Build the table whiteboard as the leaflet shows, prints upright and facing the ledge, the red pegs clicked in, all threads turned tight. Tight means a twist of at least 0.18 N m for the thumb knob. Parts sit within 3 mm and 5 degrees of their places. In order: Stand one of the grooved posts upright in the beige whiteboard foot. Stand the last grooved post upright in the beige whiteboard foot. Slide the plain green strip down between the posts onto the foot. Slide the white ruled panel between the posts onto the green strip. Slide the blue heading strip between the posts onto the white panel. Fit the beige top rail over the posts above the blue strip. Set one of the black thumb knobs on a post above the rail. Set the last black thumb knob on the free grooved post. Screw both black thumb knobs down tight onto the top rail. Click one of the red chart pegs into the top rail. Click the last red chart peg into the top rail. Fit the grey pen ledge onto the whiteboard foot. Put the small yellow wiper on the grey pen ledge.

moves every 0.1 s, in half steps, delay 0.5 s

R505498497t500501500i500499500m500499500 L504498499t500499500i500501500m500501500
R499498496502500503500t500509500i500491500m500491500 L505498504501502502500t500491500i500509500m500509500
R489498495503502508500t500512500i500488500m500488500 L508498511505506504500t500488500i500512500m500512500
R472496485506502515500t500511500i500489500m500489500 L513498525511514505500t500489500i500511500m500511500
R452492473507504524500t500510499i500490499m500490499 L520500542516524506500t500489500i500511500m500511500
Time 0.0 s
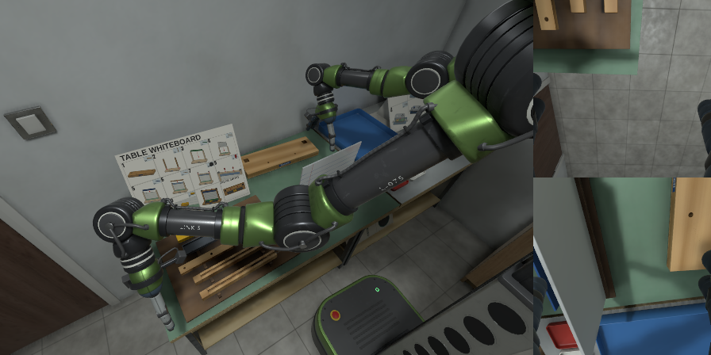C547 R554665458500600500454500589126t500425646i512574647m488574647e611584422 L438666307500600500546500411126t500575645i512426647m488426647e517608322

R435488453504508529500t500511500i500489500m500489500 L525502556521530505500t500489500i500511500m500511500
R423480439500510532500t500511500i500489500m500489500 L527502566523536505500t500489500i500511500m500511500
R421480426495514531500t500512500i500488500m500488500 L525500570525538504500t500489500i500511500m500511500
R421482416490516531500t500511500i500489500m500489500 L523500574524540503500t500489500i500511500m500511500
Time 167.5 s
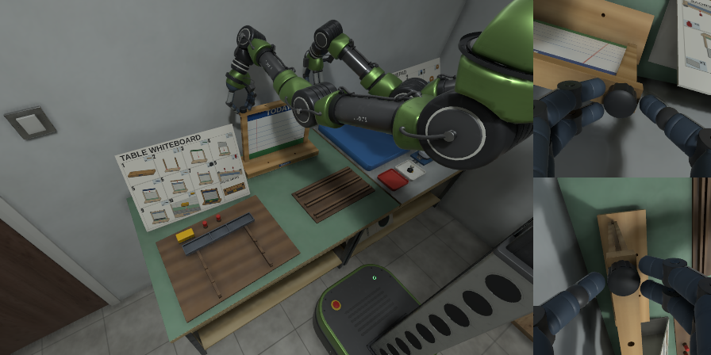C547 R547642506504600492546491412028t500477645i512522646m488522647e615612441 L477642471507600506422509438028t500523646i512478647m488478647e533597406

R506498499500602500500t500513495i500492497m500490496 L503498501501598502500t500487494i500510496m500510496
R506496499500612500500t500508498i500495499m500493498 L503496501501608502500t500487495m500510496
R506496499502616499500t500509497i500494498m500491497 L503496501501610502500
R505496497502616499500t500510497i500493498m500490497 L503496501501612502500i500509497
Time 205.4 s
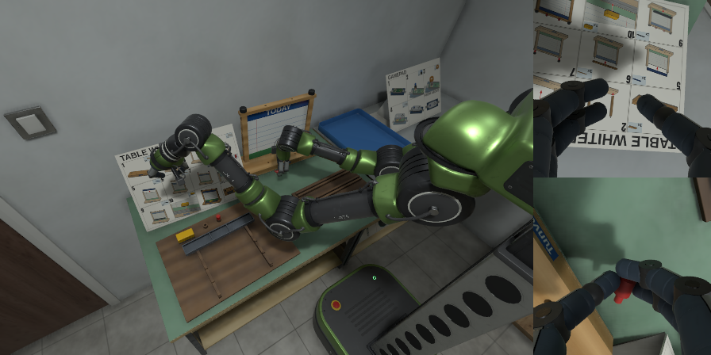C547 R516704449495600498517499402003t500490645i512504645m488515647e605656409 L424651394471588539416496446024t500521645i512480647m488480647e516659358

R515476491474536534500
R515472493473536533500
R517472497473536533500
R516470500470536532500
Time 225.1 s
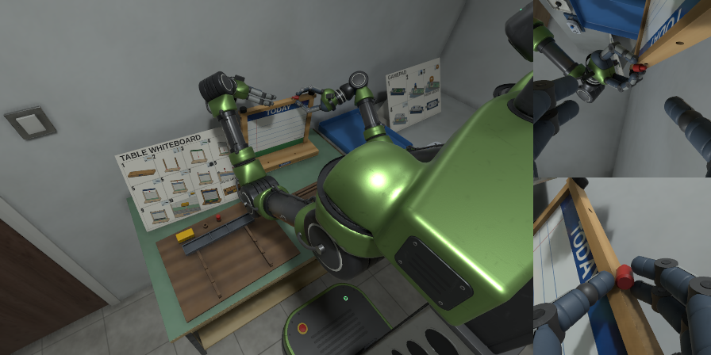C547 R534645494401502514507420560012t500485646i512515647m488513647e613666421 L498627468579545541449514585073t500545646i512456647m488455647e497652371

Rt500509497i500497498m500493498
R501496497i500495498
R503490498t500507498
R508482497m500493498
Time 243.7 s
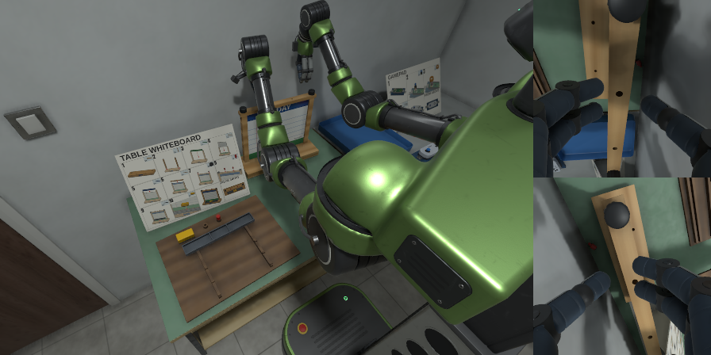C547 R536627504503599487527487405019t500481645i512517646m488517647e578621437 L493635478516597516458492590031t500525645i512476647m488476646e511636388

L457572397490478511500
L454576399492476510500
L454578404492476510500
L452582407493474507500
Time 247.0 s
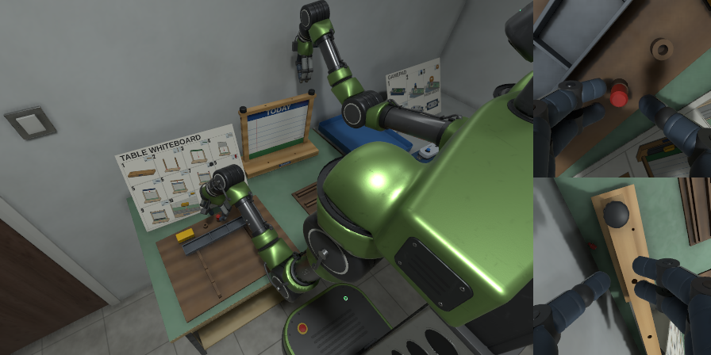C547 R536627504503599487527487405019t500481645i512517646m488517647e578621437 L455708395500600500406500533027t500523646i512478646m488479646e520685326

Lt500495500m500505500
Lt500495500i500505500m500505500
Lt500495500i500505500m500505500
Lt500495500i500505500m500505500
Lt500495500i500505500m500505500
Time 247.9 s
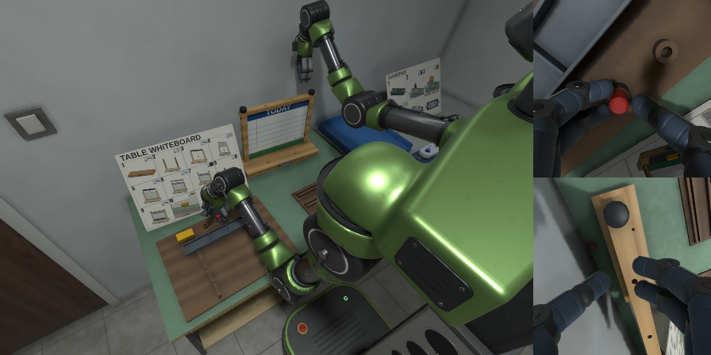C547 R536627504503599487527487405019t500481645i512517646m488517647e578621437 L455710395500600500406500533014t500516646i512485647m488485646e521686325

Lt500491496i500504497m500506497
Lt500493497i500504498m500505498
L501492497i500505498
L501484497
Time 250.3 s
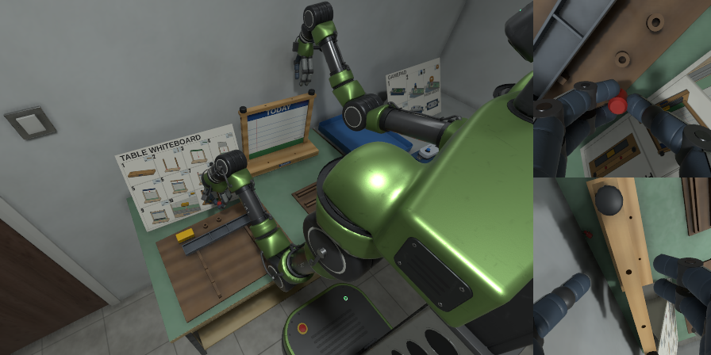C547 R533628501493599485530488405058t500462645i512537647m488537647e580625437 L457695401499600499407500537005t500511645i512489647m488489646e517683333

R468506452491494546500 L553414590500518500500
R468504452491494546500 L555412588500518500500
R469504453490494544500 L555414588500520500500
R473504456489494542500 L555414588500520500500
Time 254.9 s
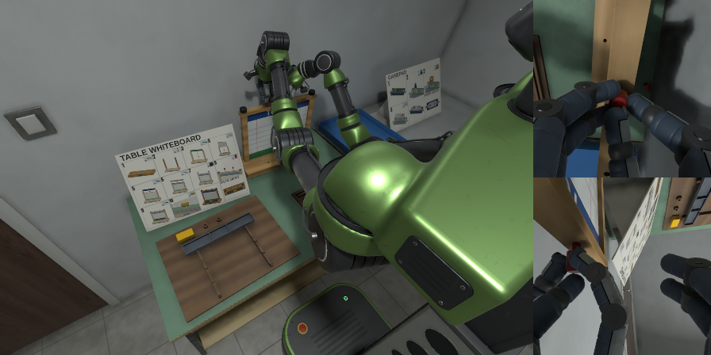C547 R505636473431564467544500410064t500459645i512540646m488540647e589656422 L499640483502600496452504588004t500511646i512490646m488490646e520625394

R498506497 L501502497
R500508496
R500510496t500499500 L501502497
R498512497 L501502497
R498512497 L501504497
R498512497
R498512497 Lt500491496m500504499
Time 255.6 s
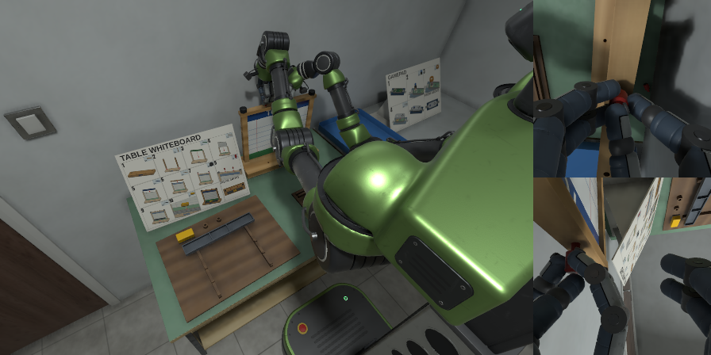C547 R505636473431564467544501410064t500459645i512540646m488540647e589656421 L499640483502600496452504588005t500512646i512490646m488490646e520625394

hold
Rt500501501
hold
Rt500502501
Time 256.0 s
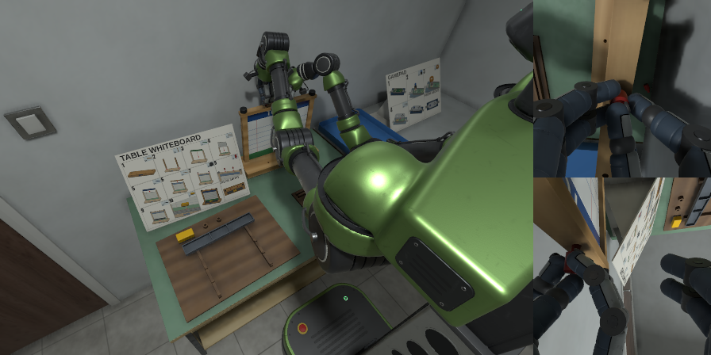C547 R505637473430564468543502410065t500458645i512540646m488540647e589657421 L499640483502600496452505588005t500512646i512490646m488490646e520625394

hold
R500506496 Lt500495498i500505498m500503499
R501506494t500502500
R503508493
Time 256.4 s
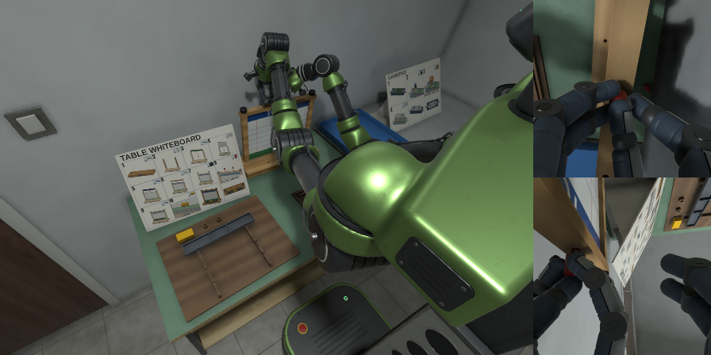C547 R504638473430564468543502410066t500457645i512540646m488540647e589657420 L499641483502600496452505588004t500511645i512490646m488489646e520625394

R505510492 Lt500494498i500507498m500504499
R504512491t500503500 L501502497t500493497i500507497m500505498
R503514493t500504500 Li500508497m500506498
R503516493
R501516494t500505500 L500502500
R501516494
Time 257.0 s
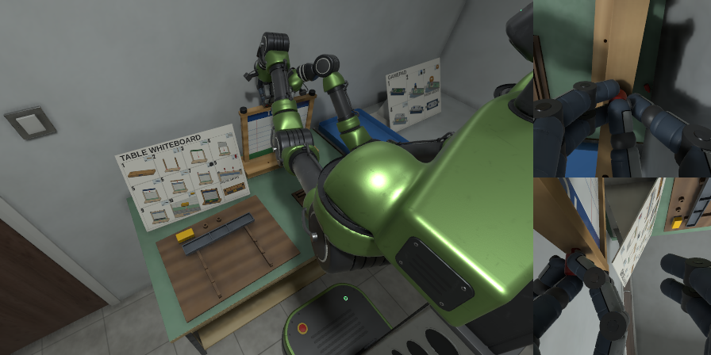C547 R504638473430564468543502410066t500457646i512540646m488540647e589657420 L499641483502600496452505588005t500511645i512489646m488489646e520625394

Rt500506500
Rt500507500
hold
Rt500508499
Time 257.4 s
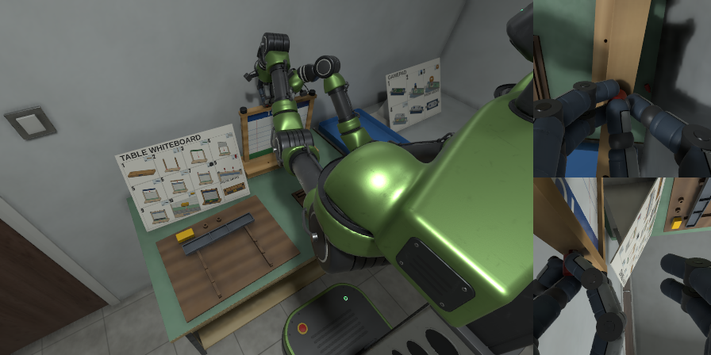C547 R505638472430564468543503410067t500456646i512540646m488540647e590658420 L499641482502600496452505588004t500510645i512489646m488489646e520626394

hold
Rt500509499
R501518494t500509500
R502520496
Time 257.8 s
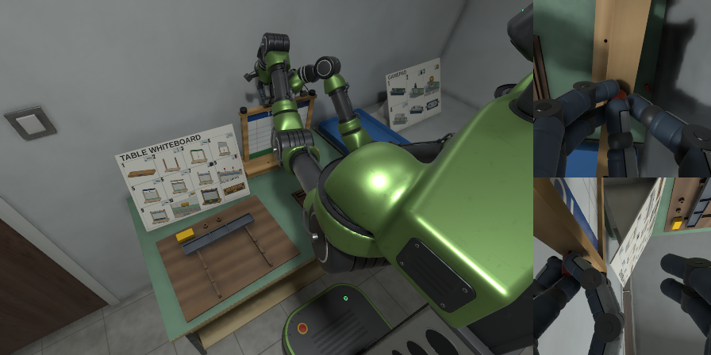C547 R505638472430564468543503410067t500456646i512540646m488540647e590659419 L499641482502600496452505588004t500510645i512489646m488489646e520625394

R502524496t500509500 Lt500495498i500510496m500507497
R502526496t500510500
R502528496
R502526496
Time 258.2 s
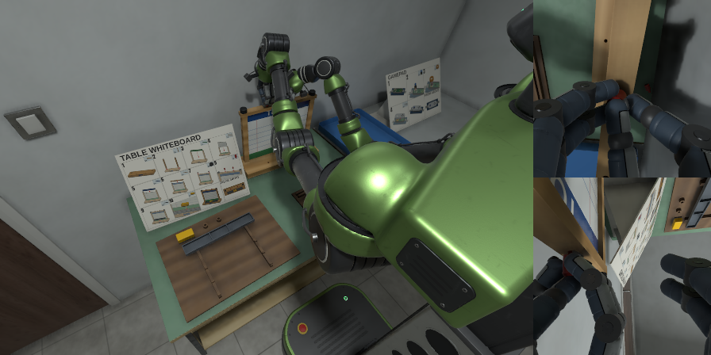C547 R505639472430564469543503410067t500456645i512540646m488540647e590659419 L499641482502600496452505588004t500510645i512489647m488488646e520625394

Rt500510500
hold
hold
hold
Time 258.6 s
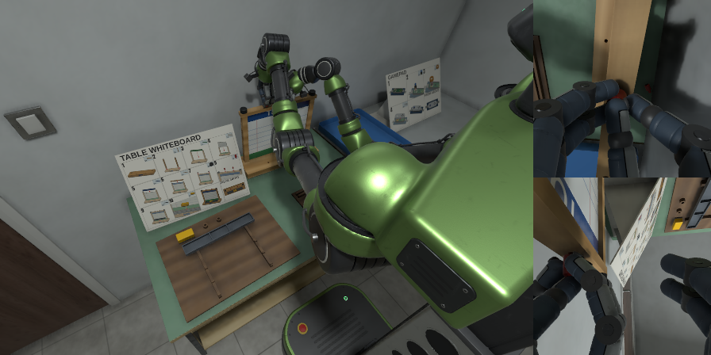C547 R505639472429564469543504410066t500457645i512540646m488540647e591659419 L499642482502600496452505588004t500510645i512489647m488488647e520626394

R501520497t500510501
R501514497t500511501
R498508501 L497492499
R498500501t500510500
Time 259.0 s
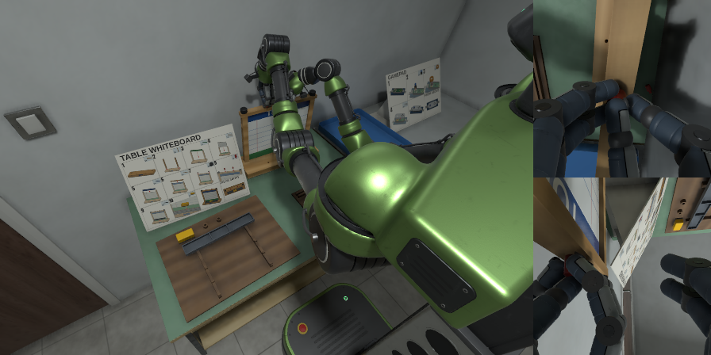C547 R505640472429563469543505410066t500458645i512540646m488540647e591660419 L499642482502600496452505588004t500510645i512489647m488488646e520626394

R502492503
R512484504
R524478509t500507499
R539472514t500506499
R549468519
R549472519t500496500
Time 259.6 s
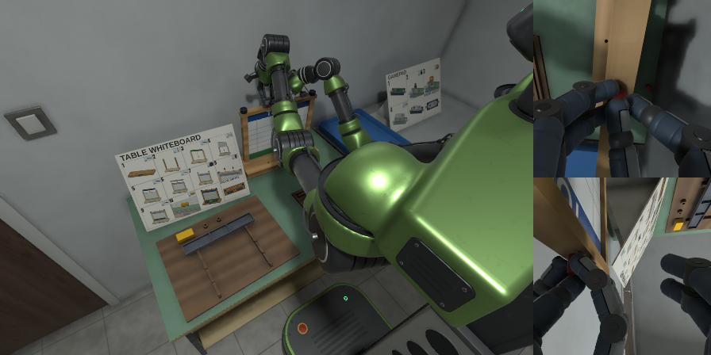C547 R505639473430564469543504410063t500460646i512540646m488540647e590659419 L499642482502600496452505588004t500510645i512489647m488488646e520626394

R541478517t500493500
R532484511t500493500
R520488506
Rt500498500
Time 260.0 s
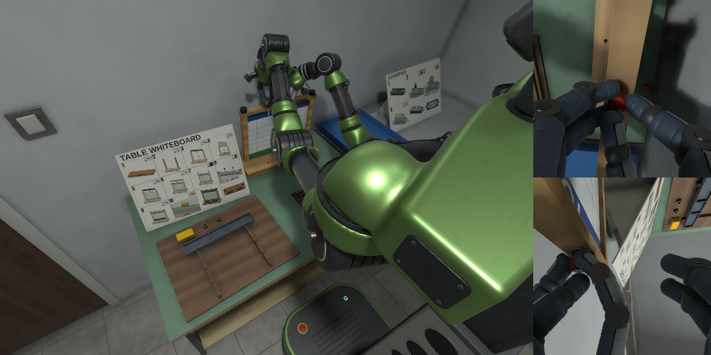C547 R507637475431564467544501410058t500465646i512540646m488540647e591657422 L499642483502600496452505588004t500511645i512490646m488489646e520626394

hold
hold
hold
R513502487503502498500t500491500i500508500m500508500 Lt500497499i500504498m500503499
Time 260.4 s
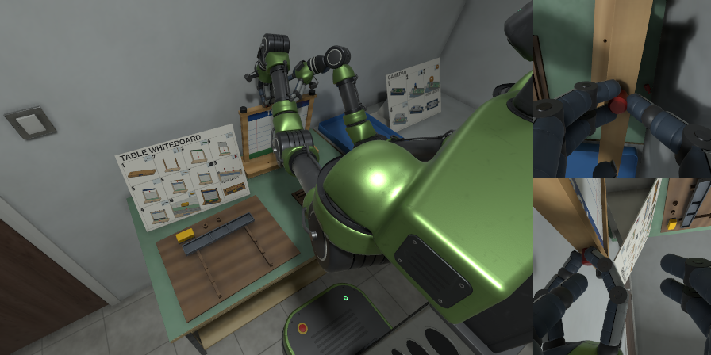C547 R515633478431564467543500410062t500461646i512540646m488540647e594655425 L499642483502600496452505588004t500511645i512490646m488489646e520626394

R529506478505504497500t500483500i500517500m500516500 Lt500501500i500501500m500501500
R555516464509508492500t500476500i500524500m500524500 Lt500501500i500498500m500498500
R577528453513510487500t500474500i500527500m500527500 L501496494t500503500i500497500m500497500
R594544451516514483500 Lt500503500i500496500m500496500
R600560457516516481500t500490499m500510499 Lt500508500i500492500m500492500
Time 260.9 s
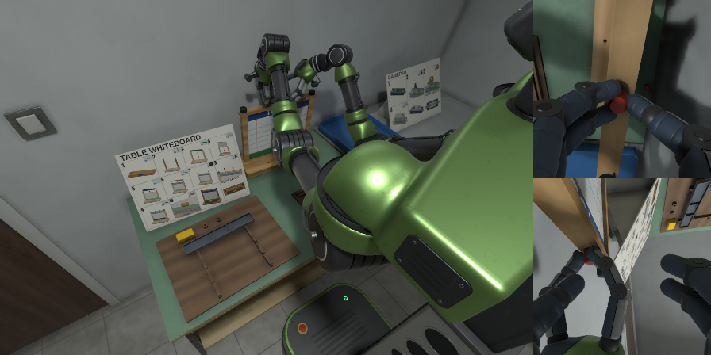C547 R516632479431564467544500410064t500459646i512540646m488540647e594655426 L499642483502600496452505588004t500511645i512490646m488489646e520626394

R600574471513518480500 L500494496t500509500i500491500m500491500
R598582487511518479500 L498486497m500493500
R595588505508520479500 L497470492
R591588521505520478500 L496460486502498499500t500503500i500496500m500497500
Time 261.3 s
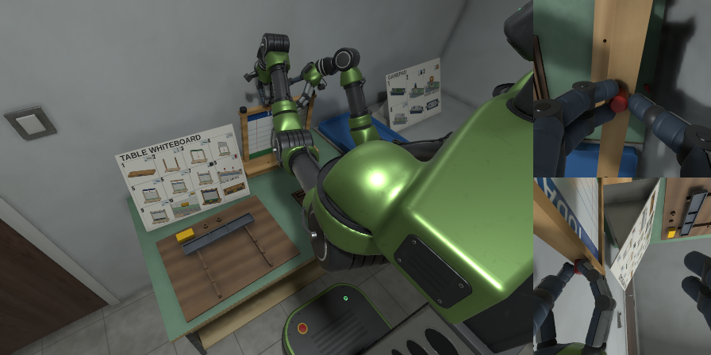C547 R523635474432568473540503408112t500435646i512564647m488564648e597660422 L499641483502600496452504588009t500513645i512488647m488487647e520626394

R580592538503522479500 L491462463504496500500t500503500m500497500
R570594548500520481500 L487476437508494497500
R558602556498518485500 L485504408511492498500
R547606558495516489500 L489530391511490498500i500499500
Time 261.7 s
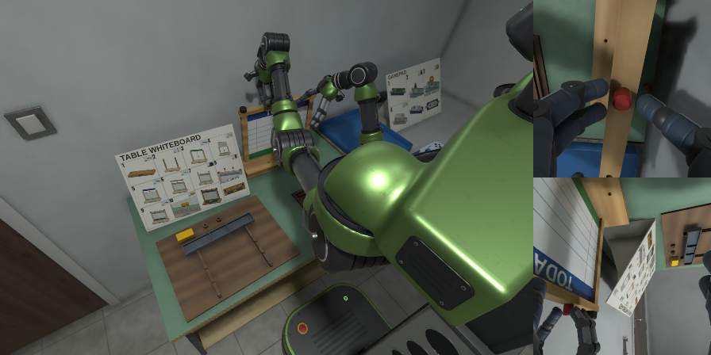C547 R540646470438577485531507405126t500425645i512574647m488574647e605671412 L499640482502600496452504588026t500522645i512479647m488479647e520625394

R540612557496514490500 L503554383512488500500
R535614556496512493500 L516568382510488501500
R533612553496510493500 L526576383509488504500
R528606549496508493500 L532576384509488506500
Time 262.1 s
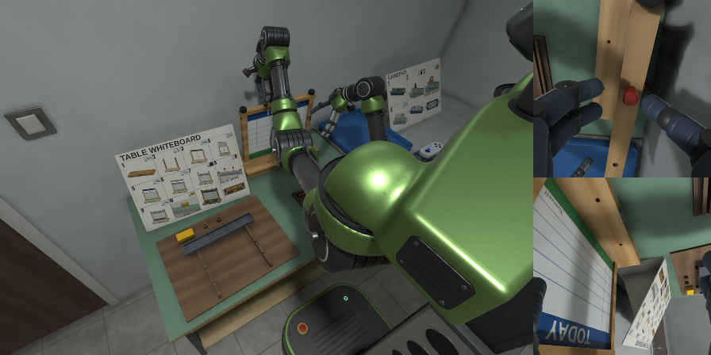C547 R554662475446584494520506402126t500425645i512574647m488574647e612677405 L498635478502600498450503587032t500526646i512476647m488476647e519627393

R521586538499508494500 L531572382507488507500
R514562527 L529566379507488507500
R508534514 L526562375505490509500
R503514505500502500500 L524558372506490510500
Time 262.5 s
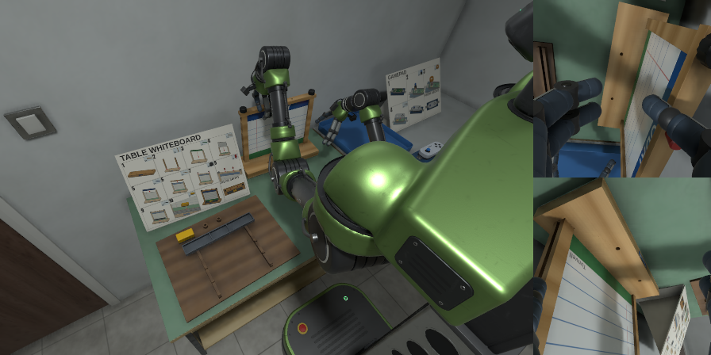C547 R562680485450587496513502401126t500425645i512574647m488574647e616679402 L498642460502600506445497584034t500526646i512475647m488475647e519648383

L522556371507490512500
L519554371506488513500
L516552375506488513500
L516548382505490511500
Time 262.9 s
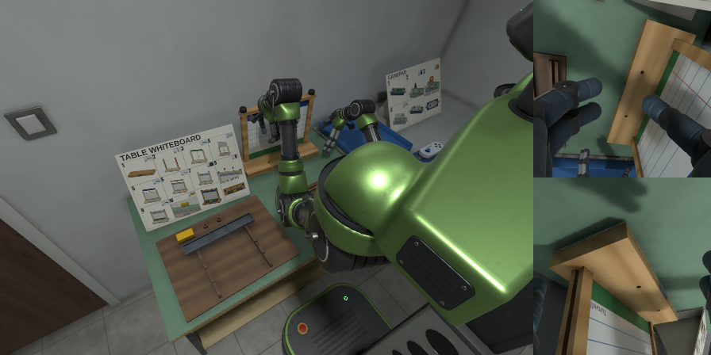C547 R566696493453588496509500400126t500425645i512574647m488574647e618680401 L503654442498599511440490579034t500526646i512475647m488475647e524666367

L514538404504492510500
L511526430503494508500
L505516459
hold
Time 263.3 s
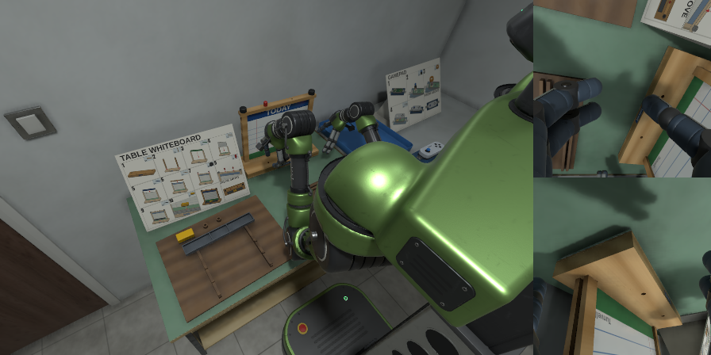C547 R566698494453588496508500400126t500425645i512574647m488574647e618680401 L506663421491598516436482575034t500526646i512475647m488475647e530680346

hold
hold
R501498497
hold
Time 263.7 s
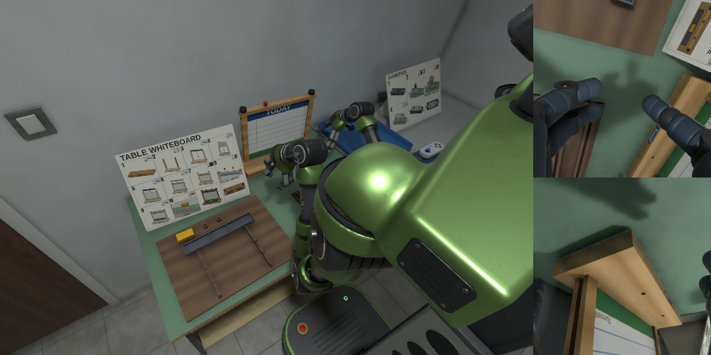C547 R566698494453588496508500400126t500425645i512574647m488574647e618680401 L508670404484597518433476571034t500526646i512475647m488475647e533686327

hold
hold
L500500500
hold
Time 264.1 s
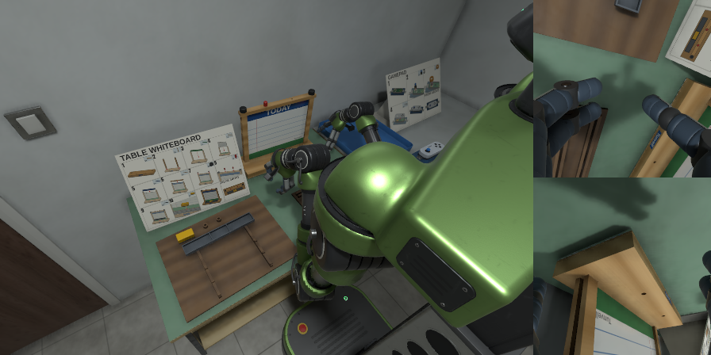C547 R566698494453588496508500400126t500425645i512574647m488574647e618680401 L509671402483597517433476570034t500526646i512475647m488475647e534687324

hold
L502498499
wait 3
B499497503
B498489510
B496476520
B494463531
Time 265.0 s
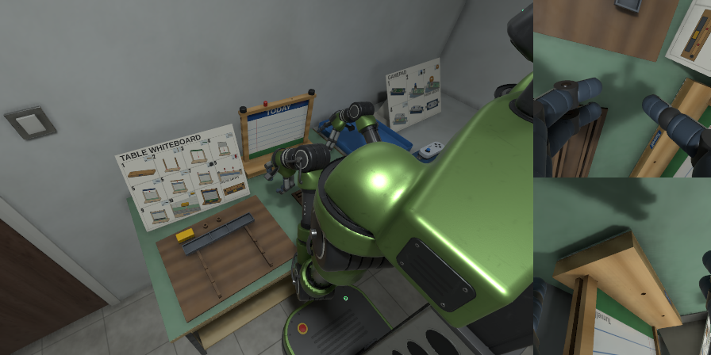C547 R566698494453588496508500400126t500425645i512574647m488574647e618680401 L509671402483597517433476570034t500526646i512475647m488475647e534687324

B492452540
B492443547
B491438551
B491435554
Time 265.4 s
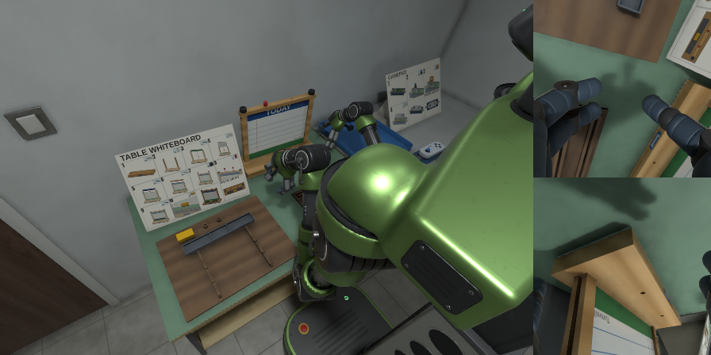C547 R565698494453588495510500400126t500425645i512574647m488574647e619680402 L509671401483597517432476569034t500526646i512475647m488475647e535687324

B491435554
B492438553
B492444548
B493451541
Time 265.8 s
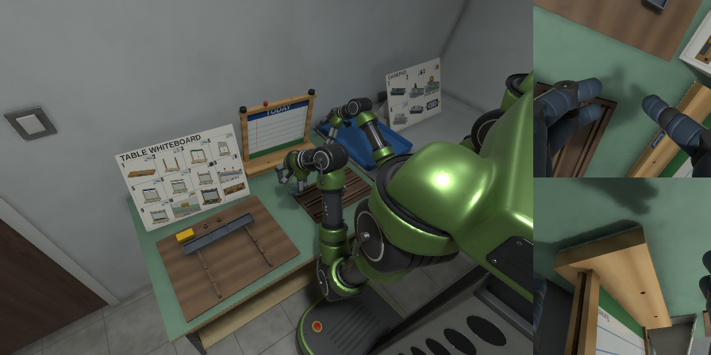C547 R564698498454588490521500402126t500425645i512574647m488574647e627680412 L520671399481597515424476560034t500526646i512475647m488475647e553687325

B494461533
B496473523
B497487512
hold
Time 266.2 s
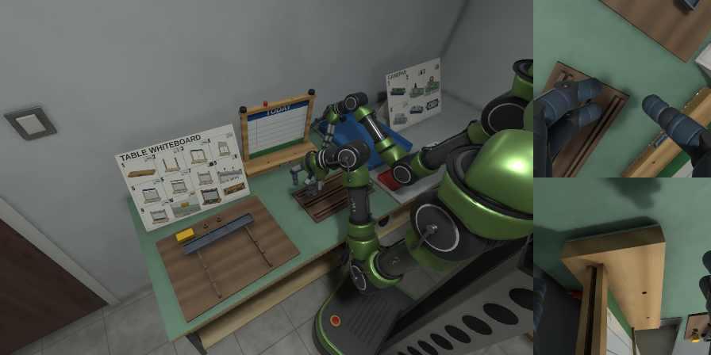C547 R561698503456588483536500407126t500425645i512574647m488574647e636680427 L533671398478597512416476548034t500526646i512475647m488475647e577687330

hold
hold
hold
hold
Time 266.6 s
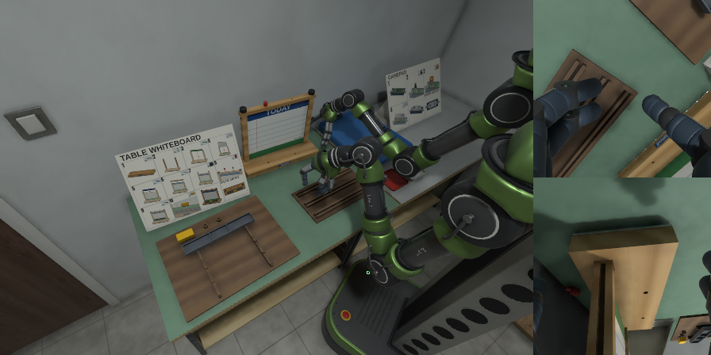C547 R559698505458588479544500410126t500425645i512574647m488574647e641680438 L540671399477597510412476540034t500526646i512475647m488475647e591687335

hold
hold
hold
R499500496
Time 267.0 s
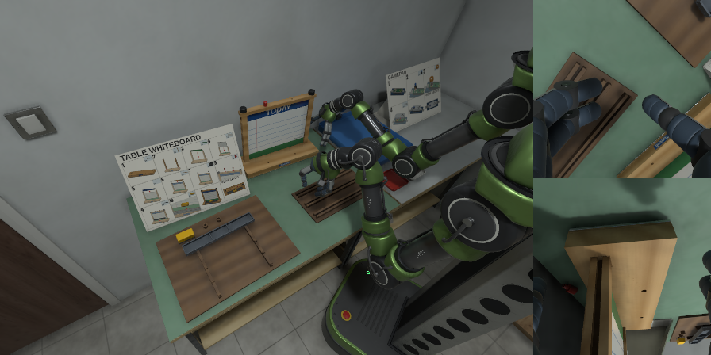C547 R558698504458588479545500410126t500425645i512574647m488574647e641680438 L539671398478597510412476540034t500526646i512475647m488475647e592687335

R497508496
R493518493
R486532490
R480544487
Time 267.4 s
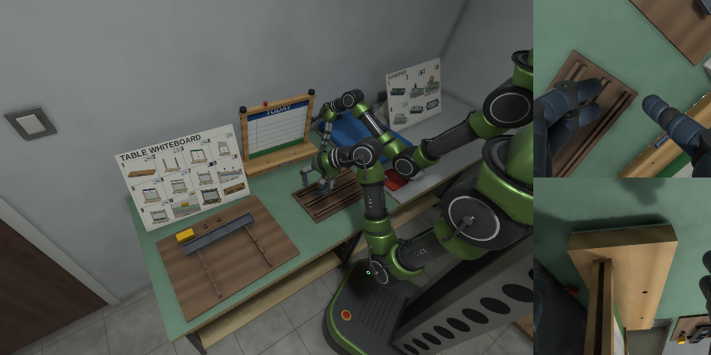C547 R559698505458588479544500410126t500425645i512574647m488574647e641680438 L540671398478597510412476540034t500526646i512475647m488475647e592687335

R479548485
R479546485
R484538489
R486530490
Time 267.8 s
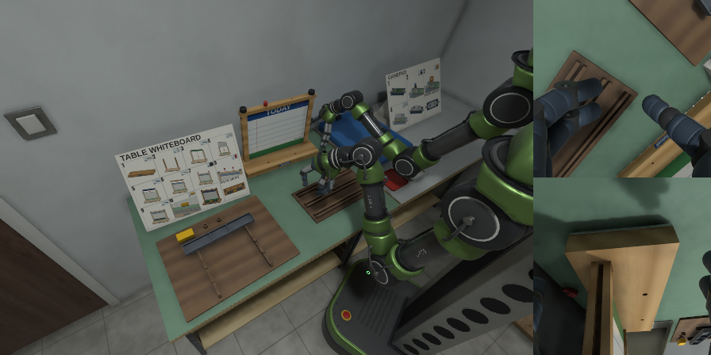C547 R558700504458588479544500410126t500425645i512574647m488574647e641680438 L540671398478597510412476540034t500526646i512475647m488475647e592687335

R488524492
R493516493
R495510495
hold
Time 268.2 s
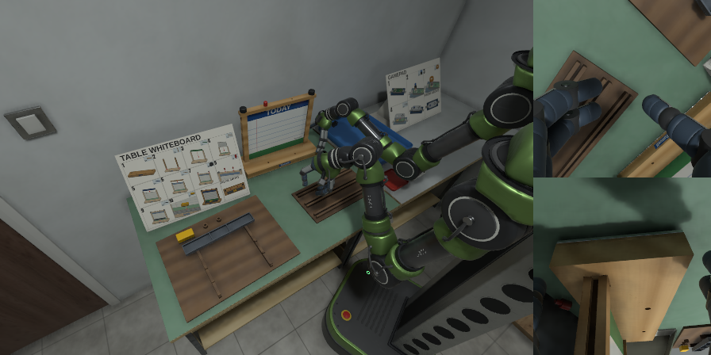C547 R554708502458588479545500410126t500425645i512574647m488574647e641680436 L540671398478597510412476540034t500526646i512475647m488475647e592687335

hold
Rt500504500i500496500m500496500
Rt500505500i500495500m500495500
Rt500505500m500495500
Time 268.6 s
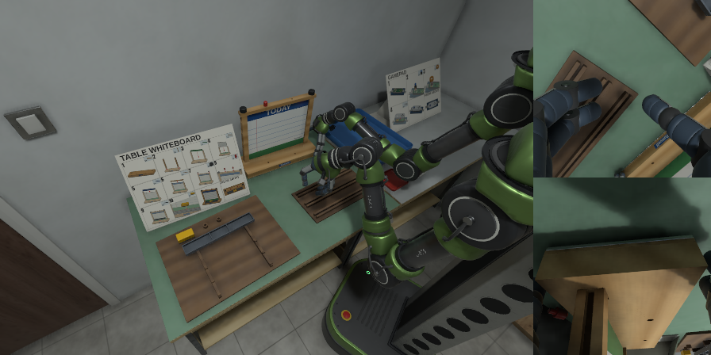C547 R552712501458588479545500410126t500425645i512574647m488574647e641681435 L540671398478597510412476540034t500526646i512475647m488475647e592687335

Rt500499500i500496500m500496500
Rt500499500i500496500m500496500
Ri500496500m500496500
Ri500499500m500496500
Rt500511504i500494502m500493502
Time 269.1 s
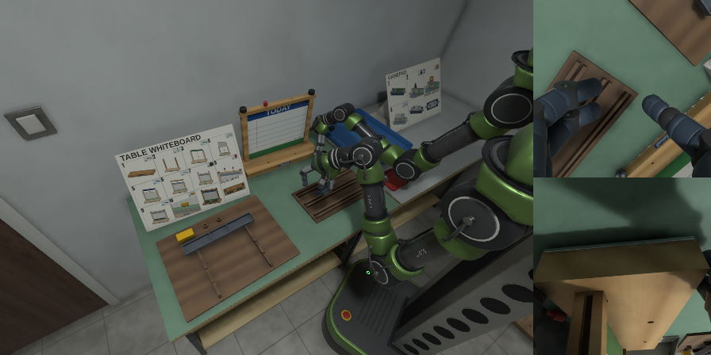C547 R552713501458588479544500410124t500428645i512570647m488570647e641681435 L540671398478597510412476540034t500526646i512475647m488475647e592687335

Rt500523505i500485503m500485503
Rt500533505i500476504m500477504
Ri500476503m500476503
R503498495500502500500t500529503i500475503m500474503
R507498491500504500500i500474503
R509498482502508500500
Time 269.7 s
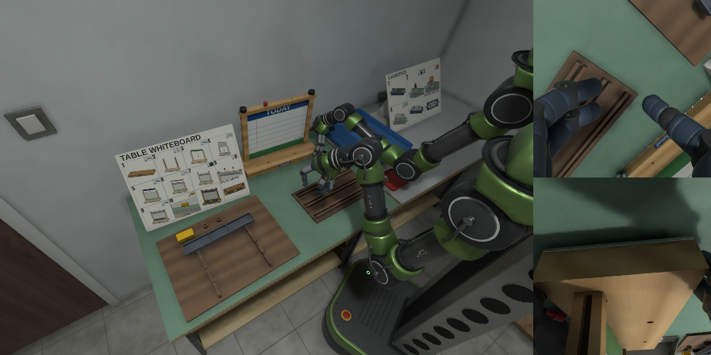C547 R552712501458588479544500410119t500430646i512566647m488565647e641681435 L540671398478597510412476540034t500526646i512475647m488475647e592687335

R512498476502510500500
R515498467502514500500
R517498458500518500500
R520498452500520500500i500478503m500477503
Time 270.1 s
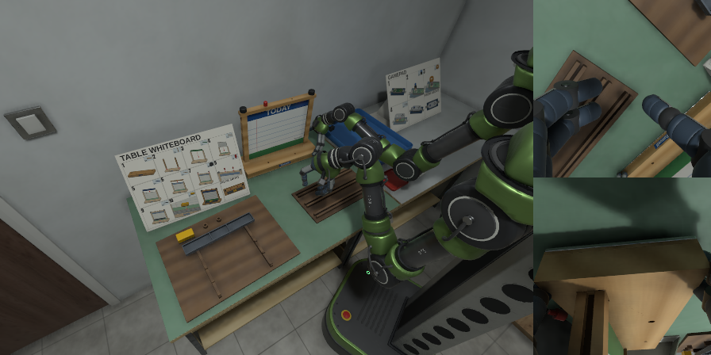C547 R552712501458588479544500410115t500433646i512565647m488565647e641681435 L540671398478597510412476540034t500526646i512475647m488475647e592687335

R520498448502522502500
R517498446502524502500
R517498444502524502500
R515498445502524502500
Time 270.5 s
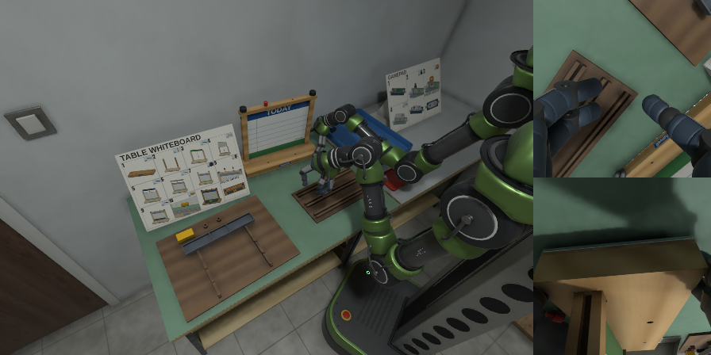C547 R553712499457588481541499409115t500431645i512563648m488563647e642682433 L539671399478597510412476540034t500526646i512475647m488475647e592687335

R513498445502524500500
R511498447502524500500
R509498448502524500500
R508498450502522502500
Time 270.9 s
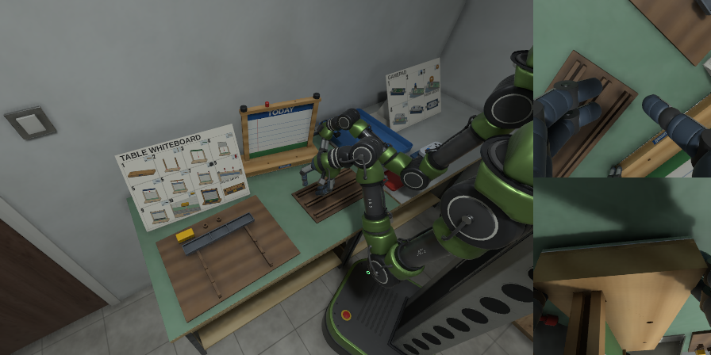C547 R556712492456588485531499405116t500431645i512563648m488563648e647684426 L540671399478597510412476540034t500526646i512475647m488475647e592687335

R506498452502522502500
R505498457502520502500
R504498463502518502500
R503498471
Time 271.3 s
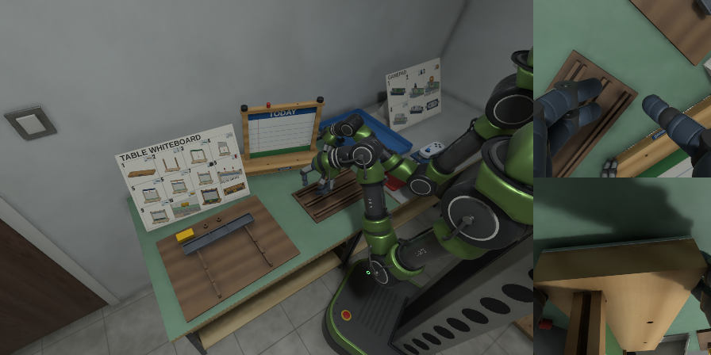C547 R558712484455589490520499402116t500431645i512563648m488563648e651686420 L540671399478597510412476540034t500526646i512475647m488475647e592687335

R502498477502512500500t500524504i500484502m500483502
Rt500508502i500495501m500494501
Rt500499500i500501500m500501500
Rt500498500i500502500m500503500
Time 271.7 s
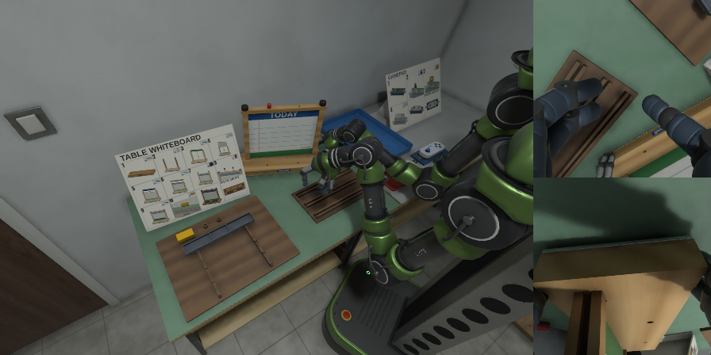C547 R559712478454588494511499401116t500431645i512563648m488563648e655687416 L540671399478597510412476540034t500526646i512475647m488475647e592687335

Rt500498501i500504501m500504501
Rt500498501i500505500m500504500
Ri500506500m500506500
Ri500505499m500505499
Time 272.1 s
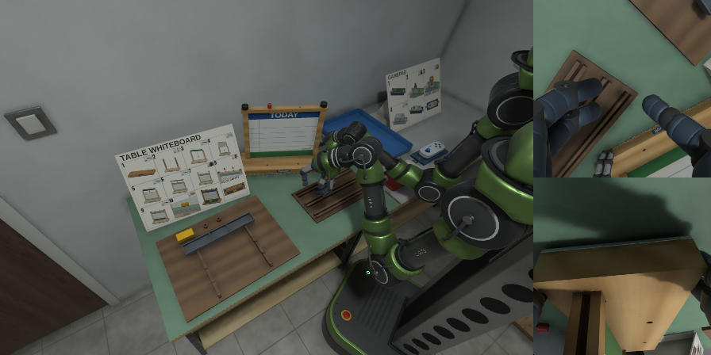C547 R559713475454588496507499400117t500429645i512564648m488564647e656688415 L540671399478597510412476540034t500526646i512475647m488475647e592687335

Rt500500501i500504499m500504499
hold
Rt500501501
Rm500501500
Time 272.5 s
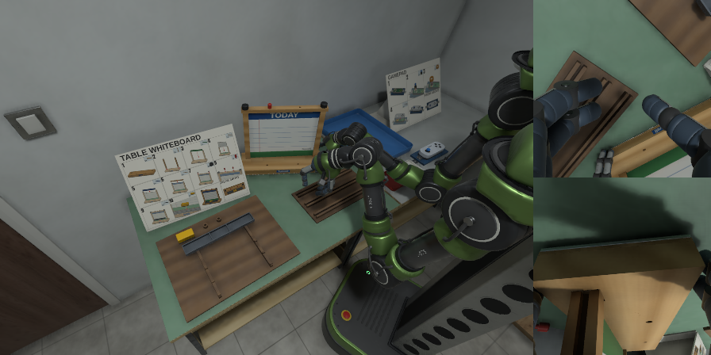C547 R559712475453588497506500400126t500425645i512569648m488568648e656688414 L540671398478597510412476540034t500526646i512475647m488475647e592687335

Rt500502501
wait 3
R506490499t500502500
R512478498
R522458500
R531442501
R540432507498500502500t500499500
R546430519496502503500
